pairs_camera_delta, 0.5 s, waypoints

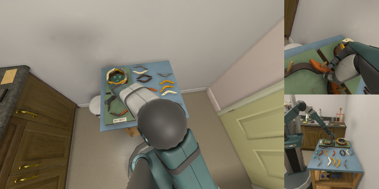R -191 2 756, -6 48 87, -50 -77 39, 3, tips 15 33 125, 16 59 126, 6 44 70. Base. Head 62 63. Camera 740, 0 -45 -89

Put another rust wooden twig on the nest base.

position x=+1 y=+6 z=+13 rotation rx=+0.0 ry=-0.1 rz=+0.0 grip=-3 thumb thumb_x=+0 thumb_y=+4 thumb_z=-1 index index_x=+0 index_y=-4 index_z=-1 middle middle_x=+0 middle_y=+0 middle_z=+0 | base forward=+0 left=+0 turn_left=+0.0 | head pan=-0.5 tilt=-0.3
